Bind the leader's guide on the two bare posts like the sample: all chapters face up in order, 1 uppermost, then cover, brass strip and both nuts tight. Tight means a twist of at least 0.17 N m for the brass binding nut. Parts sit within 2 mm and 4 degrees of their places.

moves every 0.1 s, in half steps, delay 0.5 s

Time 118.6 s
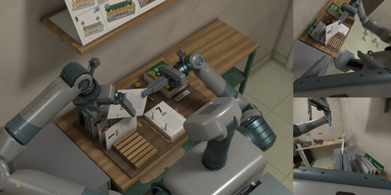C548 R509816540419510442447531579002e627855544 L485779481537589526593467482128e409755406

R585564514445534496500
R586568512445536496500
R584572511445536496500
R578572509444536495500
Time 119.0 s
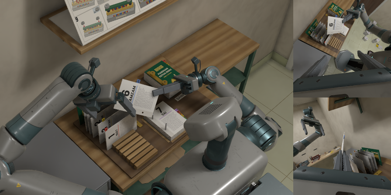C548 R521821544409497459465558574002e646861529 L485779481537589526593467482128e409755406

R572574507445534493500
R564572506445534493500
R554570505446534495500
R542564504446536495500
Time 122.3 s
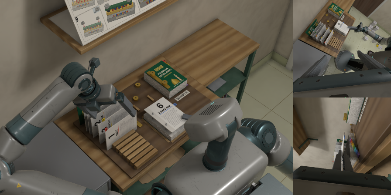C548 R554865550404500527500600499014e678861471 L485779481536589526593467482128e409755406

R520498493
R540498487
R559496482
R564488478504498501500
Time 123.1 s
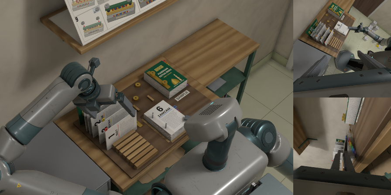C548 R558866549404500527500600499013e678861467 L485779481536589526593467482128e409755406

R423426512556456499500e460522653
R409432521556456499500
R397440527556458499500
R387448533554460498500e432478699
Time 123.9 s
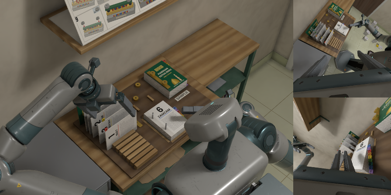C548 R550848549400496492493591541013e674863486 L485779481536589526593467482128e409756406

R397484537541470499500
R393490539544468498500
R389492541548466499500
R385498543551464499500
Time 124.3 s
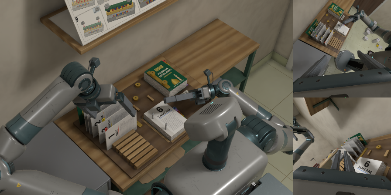C548 R531841555405502469481575563013e662858519 L485779481536589526593468482128e409755406

R386504541554462498500
R391514538555460497500
R402522534557460498500
R415532529557460498500
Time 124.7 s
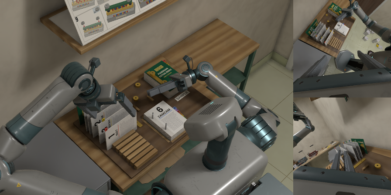C548 R514839561412511454468558575013e641855539 L485779481536589526593468482128e409755406

R433540519557460498500
R453538512550466497500
R474524505532478497500
hold
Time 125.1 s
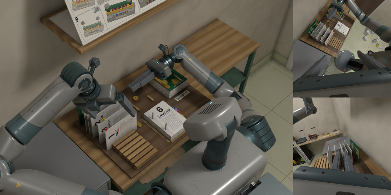C548 R495841569425528440450534579013e612847554 L485779481536589526593468482128e409755406

R500502500506498499500
hold
hold
R483514477
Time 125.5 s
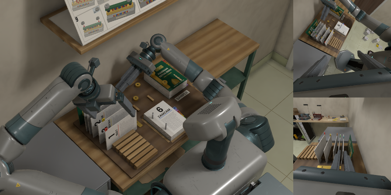C548 R484847572439547436432511573013e589835561 L485779481536589526593467482128e409755406

R464530458502502501500
R456538449
R463532457
R476518472
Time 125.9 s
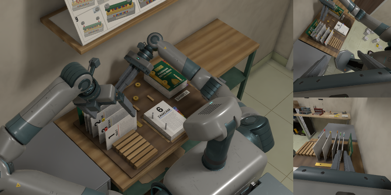C548 R483848573441550437430508571013e587833562 L485779481536589526593467482128e409755406

R491506486499500502487
R499500494
hold
hold
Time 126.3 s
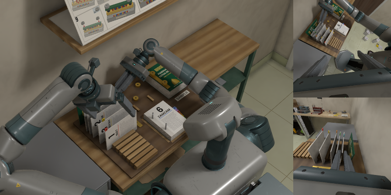C548 R478853567440550438431507572013e585837560 L485779481536589526593467482128e409755406

R501498498502500501500
R502496497503500502500
R504490495505500506500
R504468495
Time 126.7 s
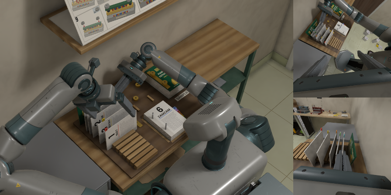C548 R476854564440550437431507572002e584838558 L485779481536589526593467482128e409755406

R501442498
R499406502493500510500
R496378505485502516500e483476510
R498358509477502527500
R502352511470504530500
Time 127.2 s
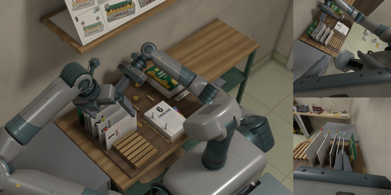C548 R476854564440550438431505572002e585839558 L485779481537589526593467482128e409755406

R507374518460514523500
R513402520452524511500
R531438516444532501500
R551462509442536497500
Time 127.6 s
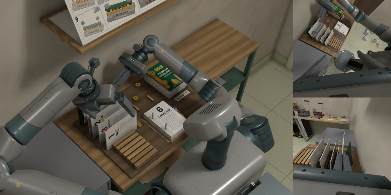C548 R475838565436544436431504572002e585836560 L485779481536589526593467482128e409755406

R575482497442538497500
R594498488442536497500
R611516479442536497500
R622530472442534497500
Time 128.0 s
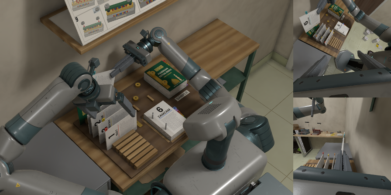C548 R476819568427521435437514576002e585835560 L485779481537589526593467482128e409755406

R627540465445532496500e668566401
R625544464448530496500e669542400
R621548463452528497500e660526395
R615552464455526496500
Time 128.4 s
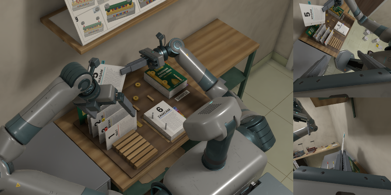C548 R486816568415506447453538580002e604847555 L485779481537589526593467482128e409755406

R611556463457526497500e623526370
R611560463455528496500e596542347
R613566463452530497500e588540334
R613572463450532497500e590520328
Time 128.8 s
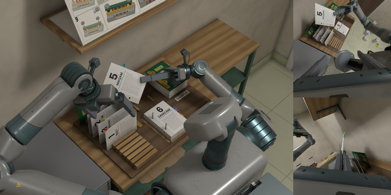C548 R509823563405493468472567569002e633858539 L485779481537589526593467482128e409755406

R611578463445534496500e597490335
R601578466445534496500e594470350
R586578472444536495500e581460370
R564574481444536495500
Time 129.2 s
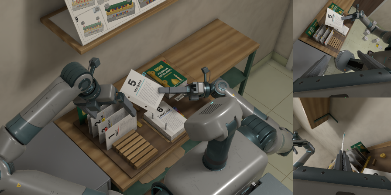C548 R529832557401490486484584553002e657861519 L485779481537589526593467482128e409755406

R542564487451532495500
R522550491467520497500
R508534496
R503520500
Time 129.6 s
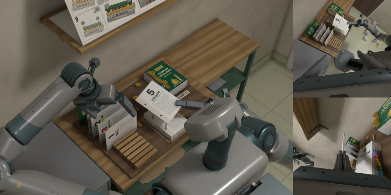C548 R547845552401492509495596526002e674861491 L485779481537589526593467482128e409755406

hold
hold
hold
hold
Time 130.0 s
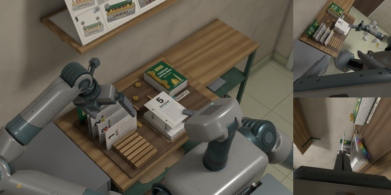C548 R554856550404499527499600501002e683854477 L485779481536589526593467482128e409756406

hold
hold
R500498497
hold
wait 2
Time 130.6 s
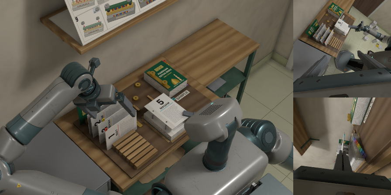C548 R554858550404500527499600500002e683855475 L485779481536589526593467482128e409755406

R500502497
R498508499
R500516500
R501522498
R501518498
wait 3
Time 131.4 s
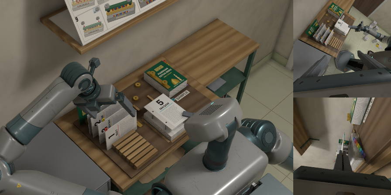C548 R554859550404500527499600500002e682856475 L485779481536589526593467482128e409755406

hold
R500510497
R500520497500500500511
R500520497
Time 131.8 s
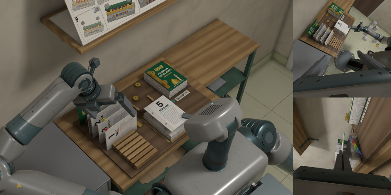C548 R554862550404499527499600500002e680858473 L485779481536589526593467482128e409755406

hold
hold
R501498498
hold
R504498498
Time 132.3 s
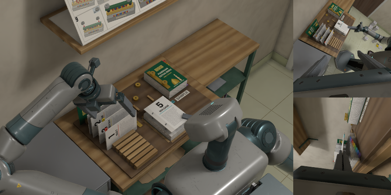C548 R554863550404499527499600499002e680859473 L485779481536589526593467482128e409755406

R520498493
R540498487
R559496482
R564488478503498500500
R541466479518486499500
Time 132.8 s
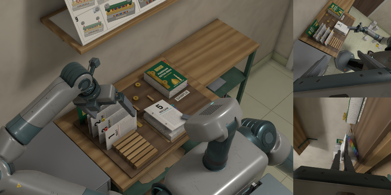C548 R554865550404500527499600499013e679860472 L485779481536589526593467482128e409755406

R505440484536474499500
R468426493550462500500
R443426502556458499500
R424432510556458499500
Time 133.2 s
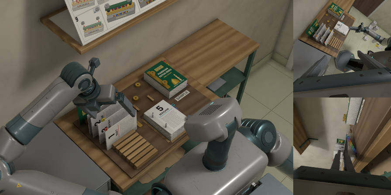C548 R560865548404500527500600499013e680858467 L485779481536589526593467482128e409755406

R412436516556458499500
R403444522554458498500
R398452528553460500500e425492682
R396462531550462497500e417480676
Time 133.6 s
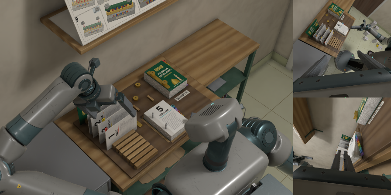C548 R561855546401496512499598519013e681857469 L485779480536589526593467482128e409756406

R397468533547466498500e411474664
R397474533547466498500e398476648
R397482533546468499500
R397486533546468499500
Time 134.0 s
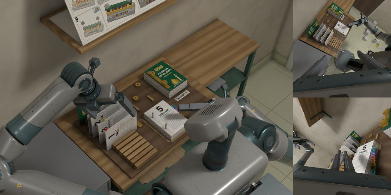C548 R546845549401497486490587548013e673860495 L485779481536589526593468482128e409755406

R393492535547466498500
R391494535550464497500
R391500535551462499500
R393508535554462498500
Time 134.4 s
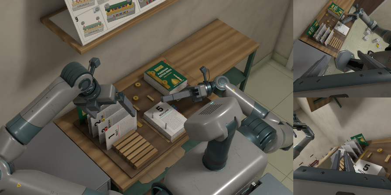C548 R530841554405503467480573565013e658857523 L485779481536589526593468482128e409755406

R400516532555460497500
R408522528557460498500
R424530520557460498500
R440538513557460498500
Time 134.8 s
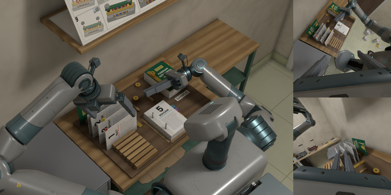C548 R510839561415516449463551578013e634854543 L485779481536589526593468482128e409755406

R461532508545468497500
R480520503528480499500
hold
hold
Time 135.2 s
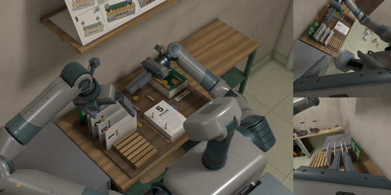C548 R493843567429534438444526579013e607845556 L485779481536589526593468482128e409755406

hold
hold
R483516480500502500500
R466530459
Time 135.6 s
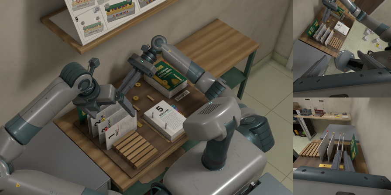C548 R486848568441549436430508571013e592837560 L485779481536589526593467482128e409755406

R457538450500502500500
R463530457
R478518473
R491506486500500500487
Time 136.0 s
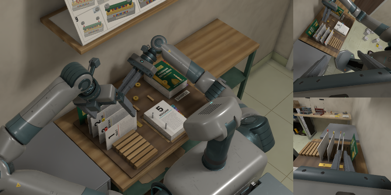C548 R487848568441550437430507571013e592837560 L485779481536589526593467482128e409755406

hold
hold
hold
hold
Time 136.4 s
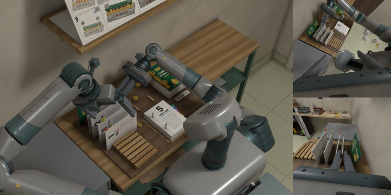C548 R480854561440550437431508572013e589841558 L485779481536589526593467482128e409755406

R502496497503502502500
R504490495506502505500
R504468495
R501442498501500506500
R498406503493500510500e484478511
R495378506484502518500e480480510
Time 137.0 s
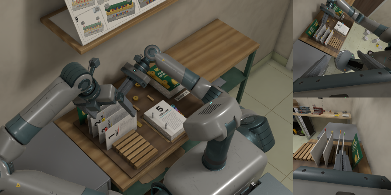C548 R479855560440550437431508572002e589841557 L485779481536589526593467482128e409755406

R497358508475502526500
R502352511470504530500
R507374518460514523500
R511404521453524512500
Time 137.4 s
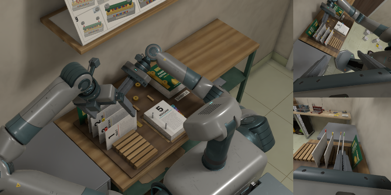C548 R480851560439550439431505572002e590841558 L485779481536589526593467482128e409755406

R527440518446532502500
R546462512444536498500
R569484502442536497500
R588498494442536497500
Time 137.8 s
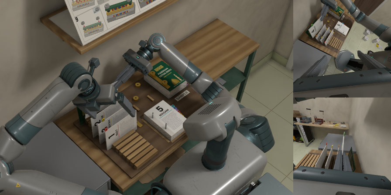C548 R479829562433535434431505573002e588838559 L485779481536589526593467482128e409755406

R602514485442534497500
R614526479444534495500e655568414
R619538472445532496500e662554405
R620544471448532496500e667536398
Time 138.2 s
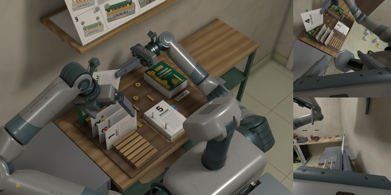C548 R482816565422515440444524579002e596843557 L485779481537589526593467482128e409755406

R617550468451530495500e661524391
R615554467452528497500e643522380
R614560466452528497500e611542353
R614566466452530497500e594544336
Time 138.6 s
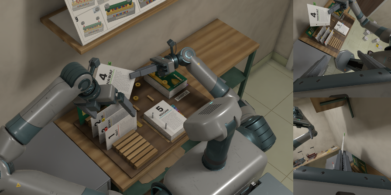C548 R498818564410499456462552576002e620854547 L485779481537589526593467482128e409755406

R614572466450532497500e590532328
R613576467448534496500e592508329
R606578470445534496500e594482343
R593578473444534495500e586466360
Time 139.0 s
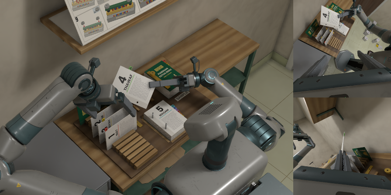C548 R518826559404492475477574563002e648859529 L485779481537589526593467482128e409755406

R574576478444534495500e576458387
R555568484444536495500
R536558489455530496500
R518546493472518497500
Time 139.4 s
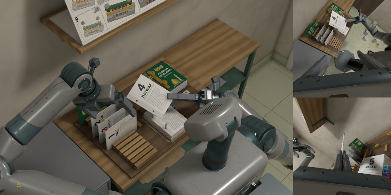C548 R538838554401490496489590542002e666864501 L485779481537589526593467482128e409755406

R507530498
R501518498
hold
hold
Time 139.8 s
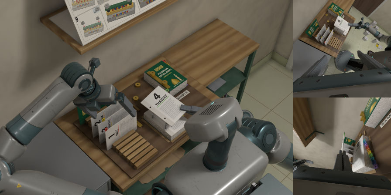C548 R552851551402496519498599512002e680858480 L485779481537589526593467482128e409756406

hold
hold
hold
R501504498500500503500
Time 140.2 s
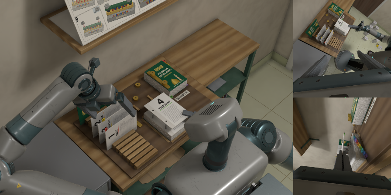C548 R554857550404500527500600499002e683855476 L485779481536589526593467482128e409756406

R503510500
R503520500
R501524498
R501520498
hold
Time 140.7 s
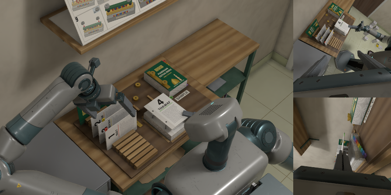C548 R554858550404500527500600500002e683855476 L485779481536589526593467482128e409755406

hold
hold
hold
R501506498
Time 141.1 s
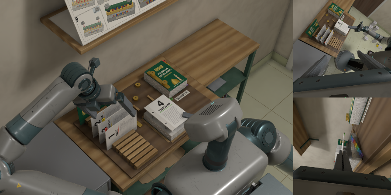C548 R554861550404499527499600500002e680859473 L485779481536589526593467482128e409755406

R501512498500500500511
R501512498
hold
hold
hold
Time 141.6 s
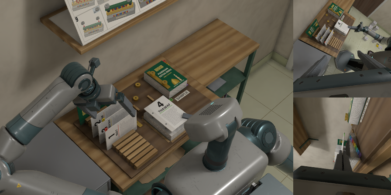C548 R554862550404499527499600500002e679859472 L485779481536589526593467482128e409755406

hold
R502498497
R519498492
R538498486
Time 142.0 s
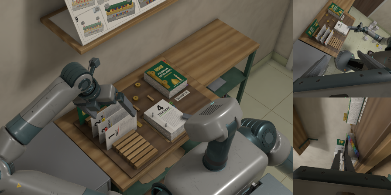C548 R554864550404499527499600499013e678860471 L485779481536589526593467482128e409755406

R560496480
R567490478503498500500
R540466480518486499500
R504444485536474499500
R468430493550462500500
R447430497554458501500
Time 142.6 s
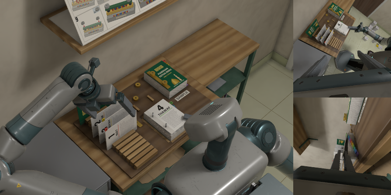C548 R557864549404500527499600500013e679860468 L485779481536589526593467482128e409755406

R432436504556458499500
R422442506556458499500
R413450509557458498500
R405458513557458498500
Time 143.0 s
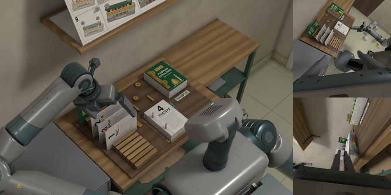C548 R564860546402498521500600508013e681858464 L485779480536589526593467482128e409755406

R400466517554458498500
R398472518554460498500
R397480520554460498500
R397486520554460498500
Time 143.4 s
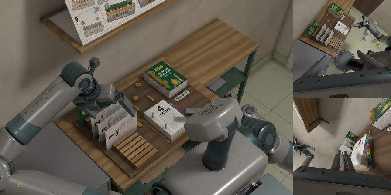C548 R553849547400495496494592538013e676861485 L485779481536589526593467482128e409755406

R397492520554460498500e362482629
R399496521555460497500e356476617
R403502519557460498500
R407506517557460498500
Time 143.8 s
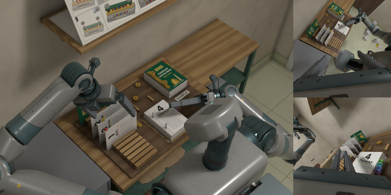C548 R537843550405501470481576562013e662861513 L485779481536589526593468482128e409755406

R418514513557460498500
R427518510557460498500
R442524507557460498500
R454528501557460498500
